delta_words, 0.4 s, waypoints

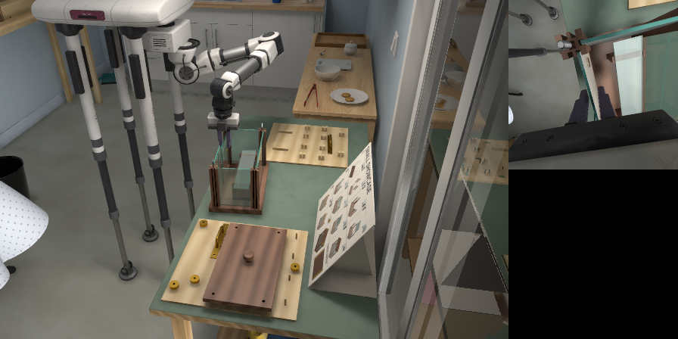R -122 807 1415, 0 100 0, 99 0 -10, 19. Base. Camera 965, -1 55 84, 100 1 0

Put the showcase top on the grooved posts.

R up 89 tipaway 0
